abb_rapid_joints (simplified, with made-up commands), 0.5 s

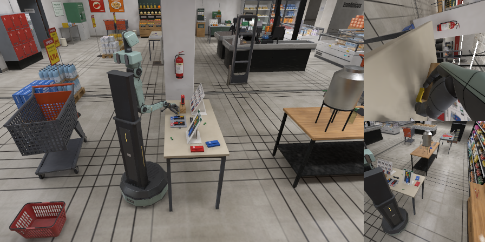R joints 13 -2 85 -17 -30 -38, 599 -175 879, 24 -66 -71, 94 35 0, 30, tips 19 23 149, 20 90 150, 8 53 90, -14 49 80. Torso joints 823. Base. Camera -1421 -1208 2133, 77 37 -52, 43 -90 0
MoveAbsJ [12.6,-1.5,85.1,-17.2,-29.6,-38.0], v10, fine, tool0;
g_MoveTo 29.5;
Set_thumb [19.4,22.6,148.9];
Set_index [19.6,89.8,150.0];
Set_middle [8.2,52.6,89.7];
Set_ring [-13.5,48.5,79.6];
Set_torso [823.4];
Set_base [0.0,0.0,0.0];

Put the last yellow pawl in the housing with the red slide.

g_MoveTo 8.4;
Set_thumb [19.4,30.9,148.1];
Set_index [19.6,82.1,149.3];
Set_middle [8.2,52.5,88.6];
Set_ring [-13.5,48.5,78.6];
Set_base [0.1,0.0,0.0];
